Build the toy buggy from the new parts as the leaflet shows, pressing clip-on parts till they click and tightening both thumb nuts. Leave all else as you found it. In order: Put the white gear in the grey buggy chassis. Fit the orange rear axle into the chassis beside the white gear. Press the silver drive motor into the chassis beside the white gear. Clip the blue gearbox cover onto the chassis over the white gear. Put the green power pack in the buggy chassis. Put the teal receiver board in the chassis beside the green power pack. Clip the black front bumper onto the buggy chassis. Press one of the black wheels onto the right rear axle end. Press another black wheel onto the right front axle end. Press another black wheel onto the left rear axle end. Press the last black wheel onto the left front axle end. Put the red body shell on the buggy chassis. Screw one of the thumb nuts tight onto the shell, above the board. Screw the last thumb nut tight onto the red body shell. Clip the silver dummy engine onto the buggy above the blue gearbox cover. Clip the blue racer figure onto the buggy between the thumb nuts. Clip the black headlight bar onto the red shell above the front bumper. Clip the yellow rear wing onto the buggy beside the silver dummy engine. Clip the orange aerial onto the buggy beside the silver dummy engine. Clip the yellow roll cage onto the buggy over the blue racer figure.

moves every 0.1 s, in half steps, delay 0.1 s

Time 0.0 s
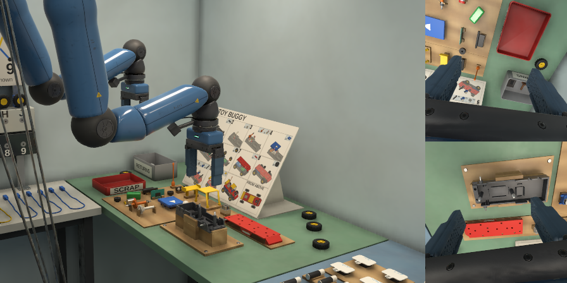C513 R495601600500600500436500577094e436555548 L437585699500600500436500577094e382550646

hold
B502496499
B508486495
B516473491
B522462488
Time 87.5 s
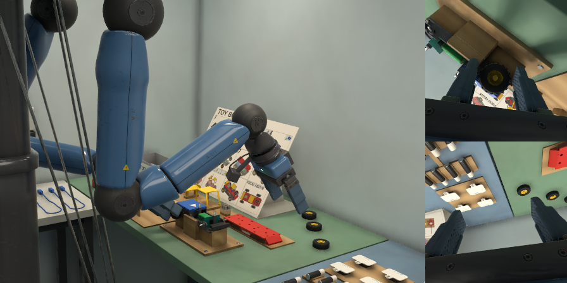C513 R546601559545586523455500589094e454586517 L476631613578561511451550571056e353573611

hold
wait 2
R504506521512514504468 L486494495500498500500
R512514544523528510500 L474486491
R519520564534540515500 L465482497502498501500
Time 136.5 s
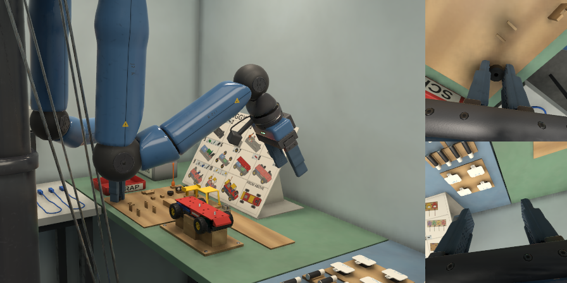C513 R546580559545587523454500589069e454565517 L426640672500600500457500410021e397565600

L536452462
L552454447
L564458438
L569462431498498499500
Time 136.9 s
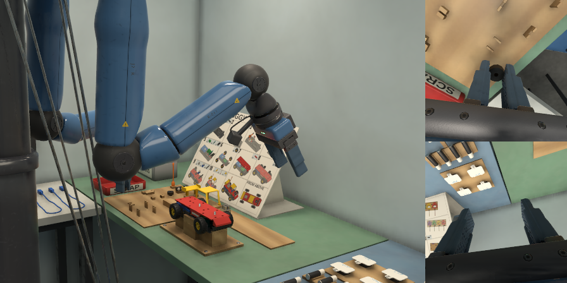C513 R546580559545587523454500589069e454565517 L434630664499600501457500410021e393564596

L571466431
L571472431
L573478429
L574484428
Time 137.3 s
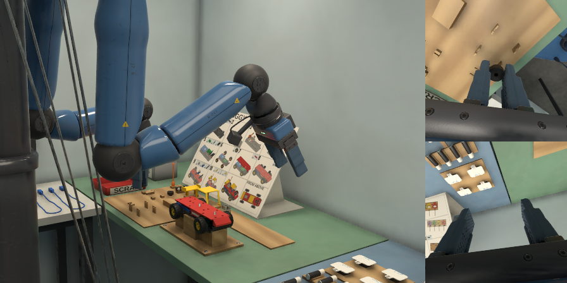C513 R546580559545587523454500589069e454565517 L449622649499600501458500409021e388564598

L574490428
L575496426
L575498426
L575496426
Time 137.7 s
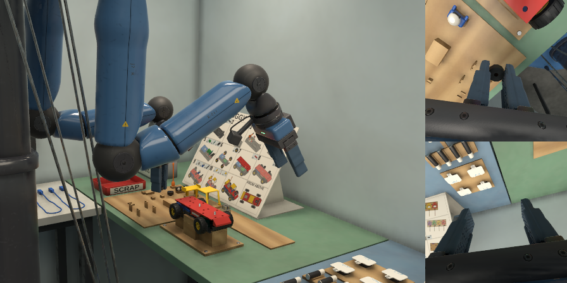C513 R546580559545587523454500589069e454565517 L465620633499600501458500409021e391564605

L577492427
L577488427
L574482428
L574476428
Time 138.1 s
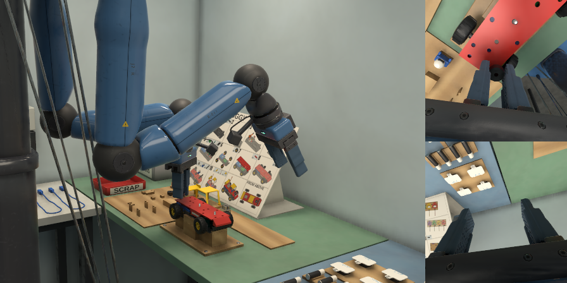C513 R546580559545587523455500589069e454565517 L481618617500600500458500409021e402565608

L573472429
L570472433
L564476438
L542496457
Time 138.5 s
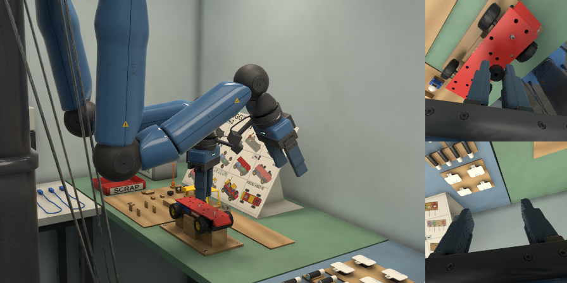C513 R546580559545587523455500589069e454565517 L497613601500600500458500409021e418563607

L521518478
L508524493
L501518498
L500510500
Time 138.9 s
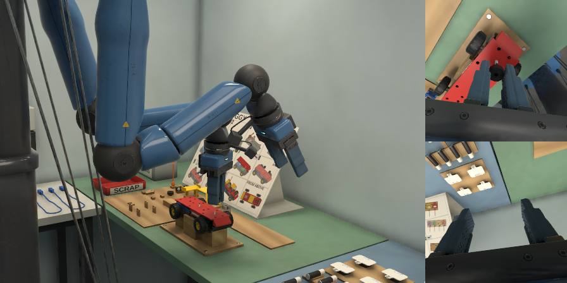C513 R546581559545587523454500589069e454565517 L504615595499600500458500409021e425562605

L500504500
hold
hold
hold
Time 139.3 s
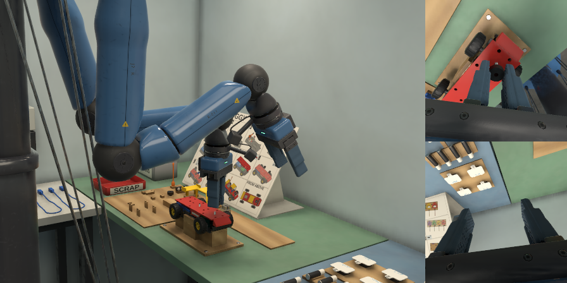C513 R546580559545587523454500589069e454565517 L504616595500600500458500409021e424562605

L497504500
L497508500
L497510500
L500512500
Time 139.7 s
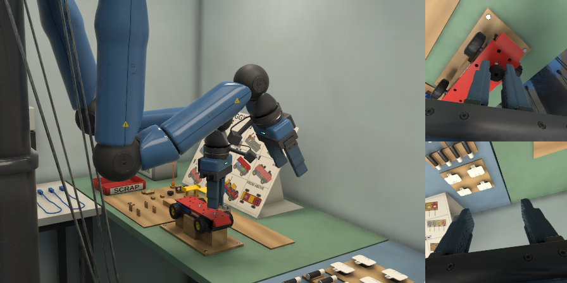C513 R546580559545587523454500589069e454565517 L503617595500600500458500409021e424562605

L500512500
L500510500
L498510499
L500510500
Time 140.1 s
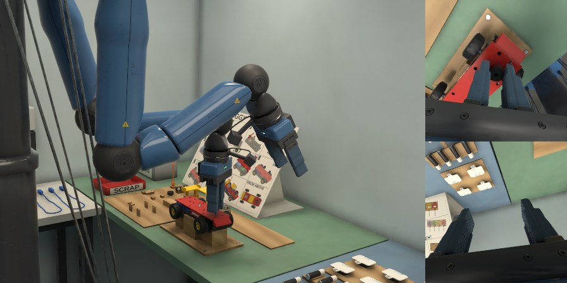C513 R546580559545587523454500589069e454565517 L503620595500600500458500409021e424562605

L500506500
hold
hold
L500502500500548500500
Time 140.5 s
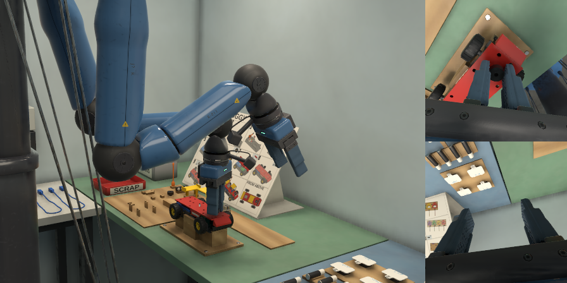C513 R546580559545587523454500589069e454565517 L503621595500600500458500409021e424562605

L500502500500596500500
L500502500500614500500
L500502500500616500500
R500500500 L500502500500616500500
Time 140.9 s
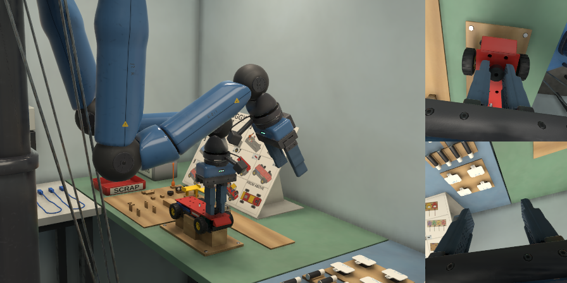C513 R546580559545587523454500589069e454565517 L503621595500600500410500457021e424562605

L500502500500616500500
L500502500500616500500
L500502500500614500500
L500502500500614500500
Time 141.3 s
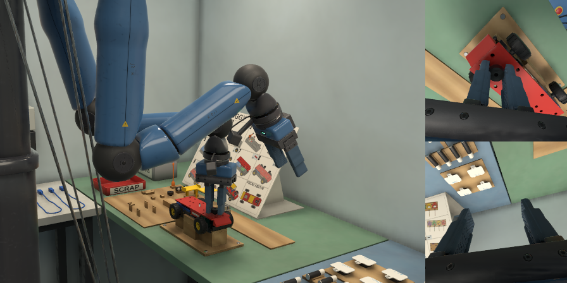C513 R546580559545587523454500589069e454565516 L503621595500600500410500543021e424562605

L498502499500616500500
L498502499500616500500
L500502500500616500500
L500502500500616500500
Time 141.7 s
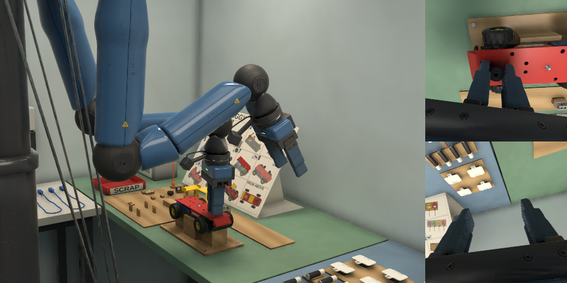C513 R546581559545587523454500589069e454565516 L503621595500600500475500597021e424562605

L499502502500616500500
L499502502500616500500
L499502502500616500500
L500502500500614500500
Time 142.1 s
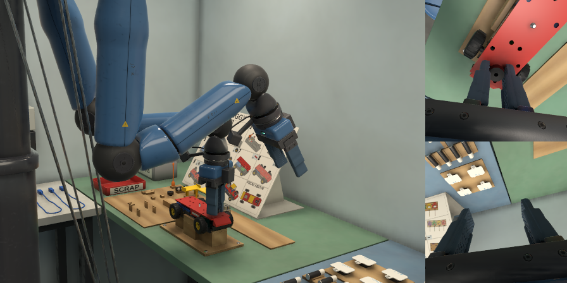C513 R546580559545587523454500589069e454565516 L503621595500600500560500580021e424562605

L500502500500614500500
L500502500500616500500
L500502500500616500500
L500502500500614500500
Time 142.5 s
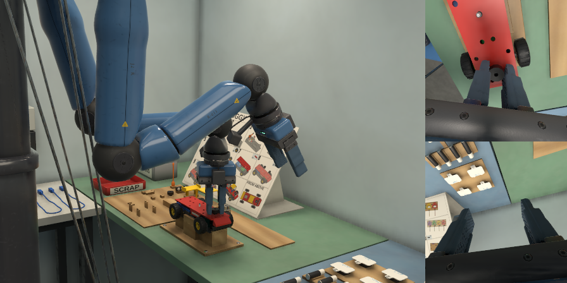C513 R546580559545587523454500589069e454565516 L503621595500600500600500505021e424562605

L500502500500614500500
L500502500500614500500
L500502500500616500500
L500502500500616500500
